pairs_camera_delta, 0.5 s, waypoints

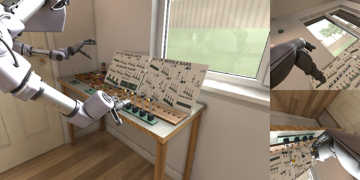R -39 59 711, 68 -22 70, -58 41 70, 8, tips 15 35 124, 21 57 125, 5 57 125, -12 43 56, -28 40 51. L -314 -293 1145, 87 24 44, -41 85 33, 96, tips 15 12 123, 26 -105 124, 5 -106 125, -16 -106 122, -40 -102 103. Base. Camera 434, 1 -94 -35

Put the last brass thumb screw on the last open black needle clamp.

R: position x=+29 y=-11 z=+30 rotation rx=-11.2 ry=+3.8 rz=-10.5 grip=-8 thumb thumb_x=+0 thumb_y=+8 thumb_z=-2 index index_x=+0 index_y=-2 index_z=+0 middle middle_x=+0 middle_y=-5 middle_z=-2 ring ring_x=+0 ring_y=+0 ring_z=+0 little little_x=+0 little_y=+0 little_z=+0 | L: position x=+0 y=+0 z=+0 rotation rx=-0.1 ry=+0.0 rz=+0.1 thumb thumb_x=+0 thumb_y=+0 thumb_z=+0 index index_x=+0 index_y=+0 index_z=+0 middle middle_x=+0 middle_y=+0 middle_z=+0 | base forward=+0 left=+0 turn_left=+0.0
